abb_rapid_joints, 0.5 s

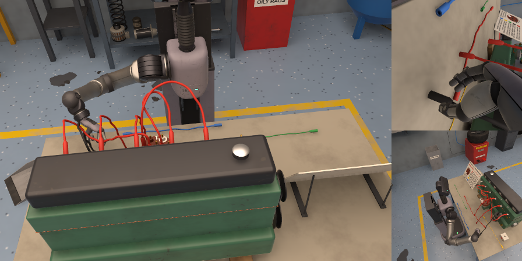R joints 138 136 69 119 -80 -89 -96, 300 -411 53, 50 -20 -85, 24 97 -9, 30, tips 12 18 105, 20 61 105, 5 61 105, -9 33 56. Torso joints 582. Base. Camera 1282 -71 1102, -69 5 -72, 11 99 -4
MoveAbsJ [137.7,136.1,68.6,119.2,-79.6,-89.0,-96.4], vmax, fine, tool0;
g_MoveTo 30.4;
Set_thumb [12.3,17.9,104.6];
Set_index [19.8,60.7,105.3];
Set_middle [5.2,60.9,105.0];
Set_ring [-8.6,33.4,56.0];
Set_torso [582.1];
Set_base [0.0,0.0,0.0];

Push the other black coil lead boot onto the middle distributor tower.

MoveAbsJ [139.4,134.0,63.2,115.7,-82.0,-86.2,-97.9], vmax, fine, tool0;
g_MoveTo 30.0;
Set_thumb [12.5,18.1,103.9];
Set_index [19.8,60.5,105.3];
Set_middle [5.1,61.0,105.0];
Set_ring [-8.0,33.1,56.0];
